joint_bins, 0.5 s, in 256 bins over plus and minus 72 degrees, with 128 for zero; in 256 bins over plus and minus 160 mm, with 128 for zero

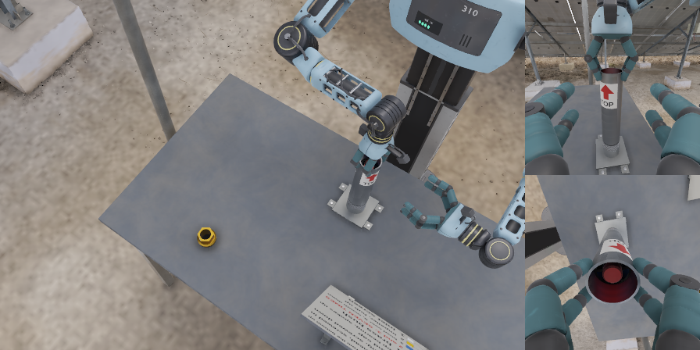R joints 57 18 -78 105 60 -98 89, 376 0 298, 0 0 -100, 99 -14 0, 43, tips 19 -29 131, 19 30 131, -19 30 131, -19 -29 131. L joints 7 26 -7 74 115 -98 -11, 394 153 305, -13 -99 0, -99 13 0, 85, tips 18 50 131, 19 -51 131, -19 -51 131, -19 50 131. Torso joints 944. Base. Camera 1036 175 1477, -35 -29 -89, -59 81 -3

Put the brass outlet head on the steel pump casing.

114 123 141 127 115 117 219 64 128 128 128 128 128 128 128 128 128 128 128 128 128 128 128 128 128 128 128 194 128 128 128 128 128 128 128 128 128 128 128 128 127 128 128 128
